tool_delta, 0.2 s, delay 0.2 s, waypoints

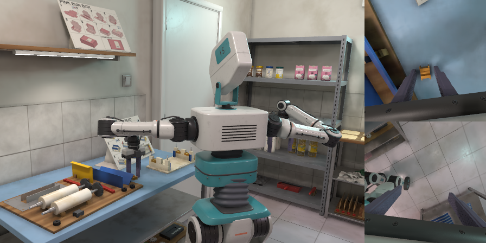R 579 463 1638, 0 100 0, 95 0 32, 128. L -253 618 1553, 0 100 0, 70 0 71, 48. Base. Camera 635, 1 19 98, 100 -3 0

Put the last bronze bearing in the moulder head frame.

R500500500500500500500 L500500500500500500452 B500500500
